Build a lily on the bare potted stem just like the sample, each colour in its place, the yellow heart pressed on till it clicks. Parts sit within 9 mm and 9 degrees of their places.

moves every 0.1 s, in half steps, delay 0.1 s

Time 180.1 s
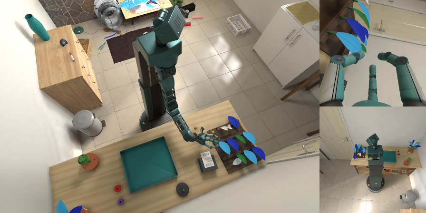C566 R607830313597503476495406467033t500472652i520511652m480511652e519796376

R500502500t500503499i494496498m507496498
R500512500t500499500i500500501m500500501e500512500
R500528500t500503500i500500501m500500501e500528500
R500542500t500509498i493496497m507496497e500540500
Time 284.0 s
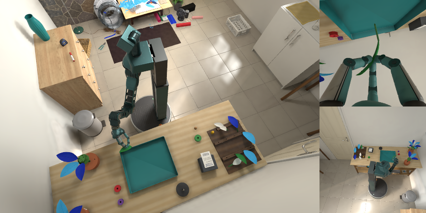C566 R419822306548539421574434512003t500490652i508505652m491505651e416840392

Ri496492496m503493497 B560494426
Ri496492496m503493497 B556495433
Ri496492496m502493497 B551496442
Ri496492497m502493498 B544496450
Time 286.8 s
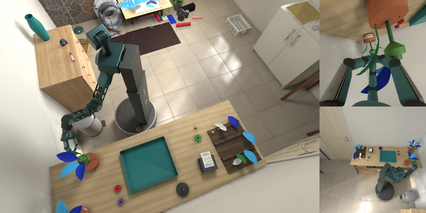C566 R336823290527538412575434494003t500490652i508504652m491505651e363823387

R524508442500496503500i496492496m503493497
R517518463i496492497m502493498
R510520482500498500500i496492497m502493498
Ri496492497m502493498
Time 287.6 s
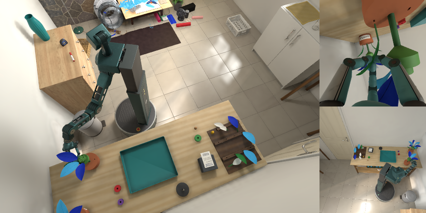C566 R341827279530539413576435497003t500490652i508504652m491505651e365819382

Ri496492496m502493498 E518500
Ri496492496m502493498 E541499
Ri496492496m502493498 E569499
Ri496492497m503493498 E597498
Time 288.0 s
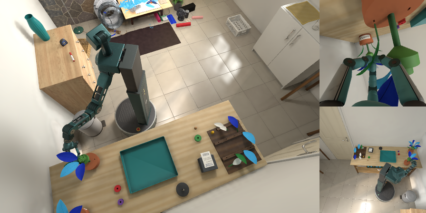C566 R341827279530539413576435497003t500490652i508504652m491505651e365819382

Ri496492497m503493498 E621497
Ri496492496m502493497 E642496
Ri496492496m502493497 E658496
Ri496492496m502493497 E669496
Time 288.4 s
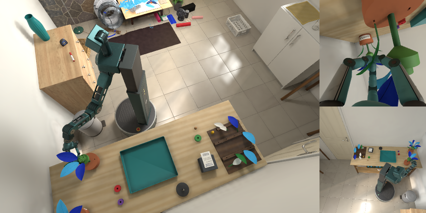C566 R341827279530539413576435497003t500490652i508504652m491505651e365819382

Ri496492496m502493497 E674496
Ri496492497m502493498 E673496
Ri496492497m502493498 E666496
Ri496492497m502493498 E654496
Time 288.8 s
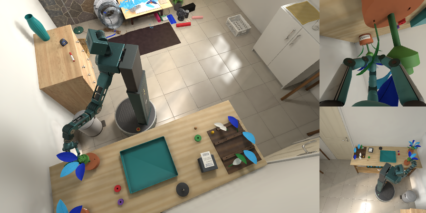C566 R341827279530539413576435497003t500490652i508505652m491505651e365819382

Ri496492496m503493497 E636496
Ri496492496m503493497 E614497
Ri496492496m502493497 E588498
Ri496492496m502493497 E559499
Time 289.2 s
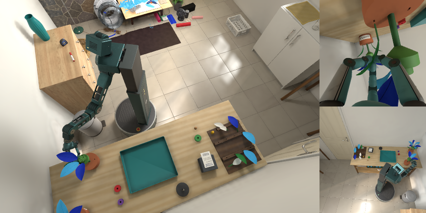C566 R341827279530539413576435497003t500490652i508504652m491505651e365819382

Ri496492496m502493497
Ri496492496m502493498
Ri496492496m502493498
Ri496492496m502493498
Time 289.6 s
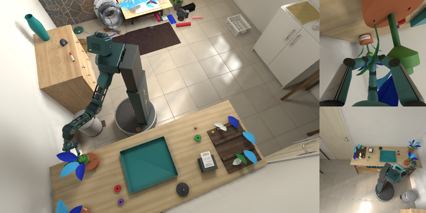C566 R341827279530539413576435497003t500490652i508504652m491505651e365819382

Ri496492497m503493498
Ri496492497m503493498
Ri496492496m502493497
R501502502498502501500i496492496m502493497
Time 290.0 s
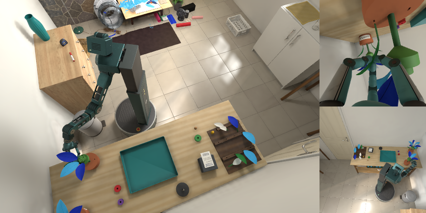C566 R341827279530539413576435497003t500490652i508505652m491505651e365819382

R502506501494508502500i496492496m502493497
R504508501494510502500i496492497m502493498
Ri496492497m502493498
R501502502i496492496m502493497
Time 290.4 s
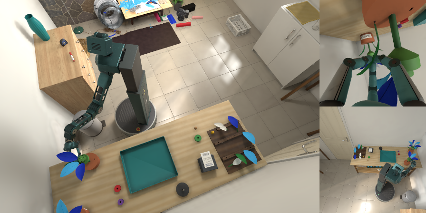C566 R341828279525537410576435495003t500490652i508505652m491505651e367822384

R498502501i496492496m503493497
R500506500i496492496m502493497
R500508500i496492497m502493498
R502510499i496492497m502493498
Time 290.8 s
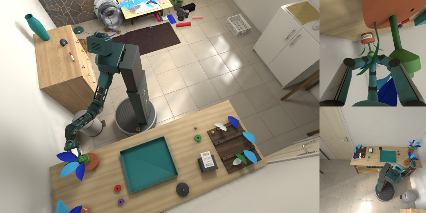C566 R341829279525537410576435495003t500490652i508504652m491505651e368823384

R500510500i496492497m502493498
R500508500i496492496m503493497
Ri496492496m502493498
Ri496492496m502493498
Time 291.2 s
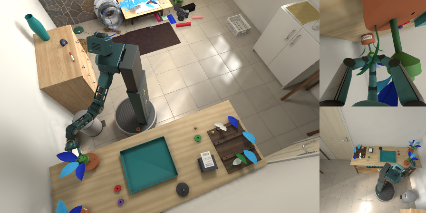C566 R341831279525537410576435495003t500490652i508504652m491505651e368823384

Ri496492496m502493497
Ri496492496m502493497
R500502500i496492496m502493497
R500506500i496492497m502493498
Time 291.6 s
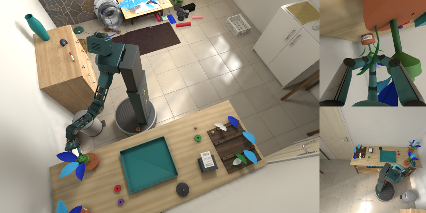C566 R341831279525537410576435495003t500490652i508504652m491505651e368823384

R500510500i496492497m502493498
R500514500i496492497m502493498
R500514500i496492496m502493497
R500512500i496492496m502493498
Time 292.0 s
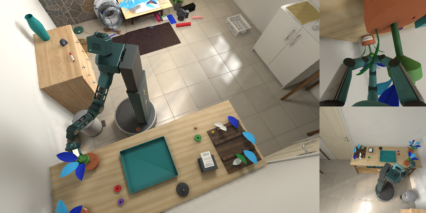C566 R341834279525537410576435495003t500490652i508505652m491505651e368824385

R500508500i496492496m502493498
Ri496492496m502493497
Ri496492496m503493497
Ri496492496m502493497
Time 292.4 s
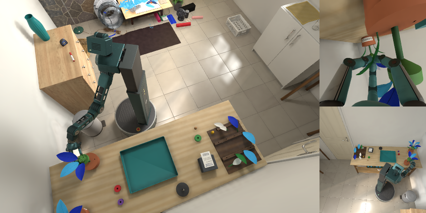C566 R341835279525537410576435495003t500490652i508504652m491505651e368825385

Ri496492497m502493498
Rt500506497i498496498m501496499
Rt500501500i500499500m500499500
Rt500499500i501500500m499500500
Rt500499500i501501500m499501500
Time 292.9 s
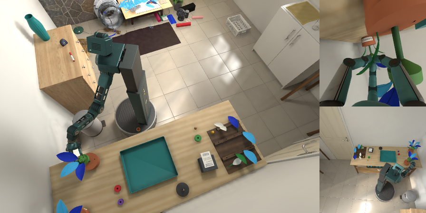C566 R341835279525537410576435495005t500488653i508505652m490506651e368825385

Rt500498499i502501499m498501499
Rt500498500i503502500m497502500
Rt500491499i510506500m491505500
Rt500491500m492505501
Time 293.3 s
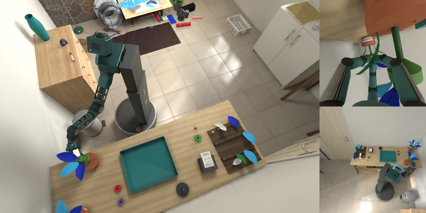C566 R341835279525537410576435495013t500485652i512507652m487507651e368825385

Rt500493500i507504501
hold
R497494511m499501501
R490486534
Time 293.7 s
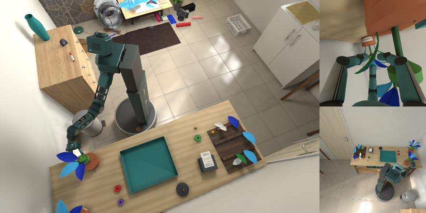C566 R341834280525537410576435495027t500478652i519511653m481511652e368825385

R482480558505500503500
R480482580514500513500
R477484593527500522500
R476488606538502527500
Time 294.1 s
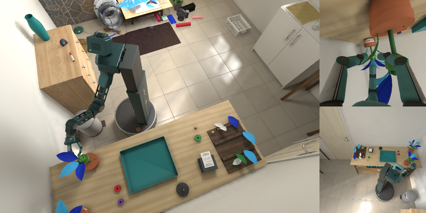C566 R337831296521548415581443488028t500478652i519511653m481511652e367829391

R474490612546504533500
R472496613551506538500
R472498605552508540500
R473496594553508542500
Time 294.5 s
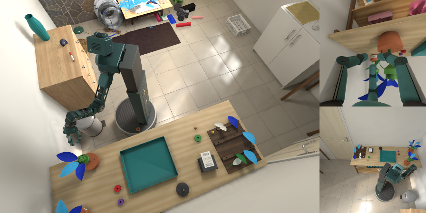C566 R330830320500577436591474469028t500478652i519511653m481511652e368830390

R478492587554506539500
R481488584553508538500
R481484586555510535500
R483480593556514533500
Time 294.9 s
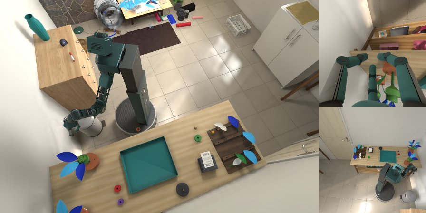C566 R325829339474592470591513461028t500478652i519511653m481511652e373829387

R482478602557520528500
R480480611558524524500
R476484612556526522500
R471490607549528520500
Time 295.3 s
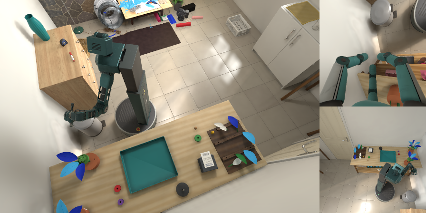C566 R320824363456589512579545459028t500478652i519511653m481511652e375831388

R468494599542528518500
R470496591537524515500
R474498579532522512500
R481496567527518509500
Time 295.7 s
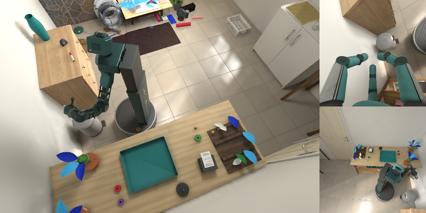C566 R313823384452576543566564461028t500478652i519511653m481511652e374836394

R486496556525516508500
R491496546520512507500
R496496532516508504500
R498496515507504502500
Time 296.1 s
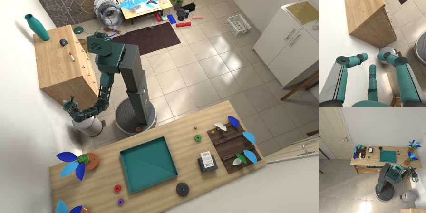C566 R311822394453566558559573465028t500478652i519511653m481511652e373839399

hold
hold
hold
B498500501
B494500503
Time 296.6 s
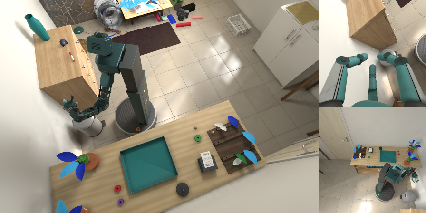C566 R311822395453566559559573465028t500478652i519511653m481511652e373839399

R502500499 B489500506
B485500509
B480500511
B475500513
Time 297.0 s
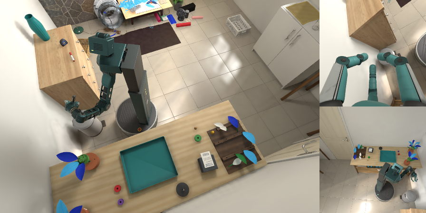C566 R317822391452566558560573467028t500478652i519511653m481511652e381839396

B471500515
B467499518
B463499521
B459499522
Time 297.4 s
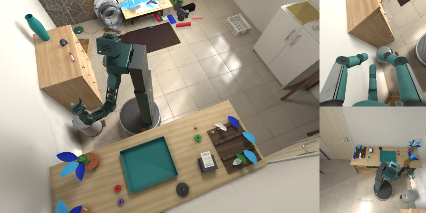C566 R333822384449566556561573470028t500478652i519511653m481511652e397839392

B455499523
B451499526
B447499529
B444498531
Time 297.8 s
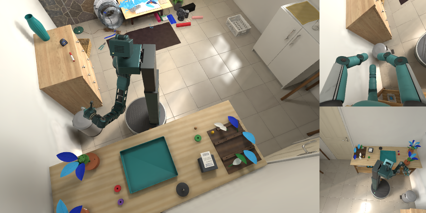C566 R357822376445566552563573474028t500478652i519511653m481511652e421839388

B441498533
B439498533
B436498534
B433498537
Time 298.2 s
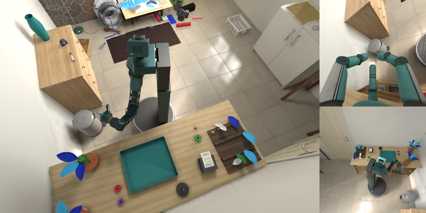C566 R389822366440566546565573481028t500478652i519511653m481511652e453839386

R502500500 B431497538
B430497539
B428497538
B426497539
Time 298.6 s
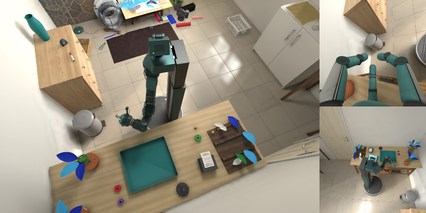C566 R428822360435566539567573489028t500478652i519511653m481511652e489839386

B425497540
B425497540
B424497541
B424497542
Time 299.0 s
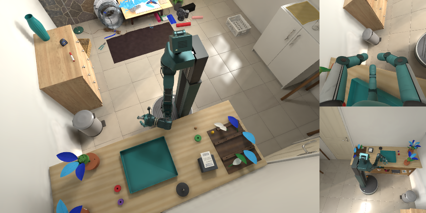C566 R471822358431566531568573497028t500478652i519511653m481511652e528839392

B424497541
B425497541
B425497541
B426497540
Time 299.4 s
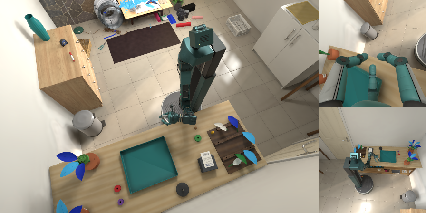C566 R513822362428566522568573506028t500478652i519511653m481511652e566839403

B427497539
B429497538
B430497538
B433497536
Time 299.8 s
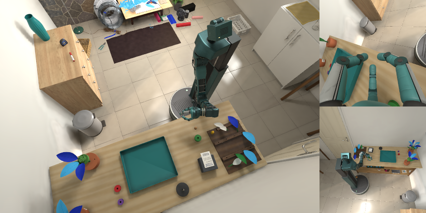C566 R554822370426566513567573514028t500478652i519511653m481511652e601839417

B435497535
B438498533
B440498531
B443498530
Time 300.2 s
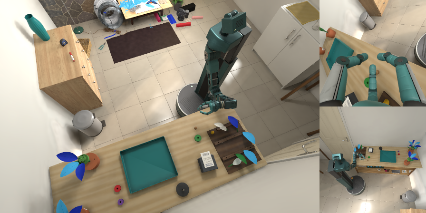C566 R588822382425566505565573521028t500478652i519511653m481511652e629839433

B446498528
B450498525
B454499523
B457499521
